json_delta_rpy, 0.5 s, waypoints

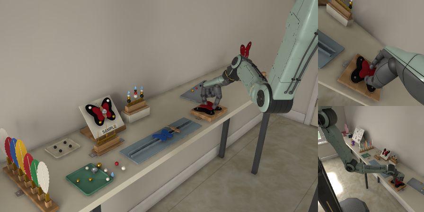R 547 -278 46, 0 0 -100, 100 2 0, 14, tips 20 33 148, 21 79 149, 8 54 76, -13 52 68. Base. Camera -185 848 694, 62 -65 -45, -71 -70 3

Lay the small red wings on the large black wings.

{"arm": {"position": {"x": 0.1, "y": -0.1, "z": -4.5}, "grip": 0.00, "thumb": {"thumb_x": 1.2, "thumb_y": 10.8, "thumb_z": -2.8}, "index": {"index_x": 1.8, "index_y": -10.3, "index_z": -1.9}, "middle": {"middle_x": 0.0, "middle_y": -0.8, "middle_z": 0.6}, "ring": {"ring_x": 0.0, "ring_y": -0.6, "ring_z": 0.3}}}
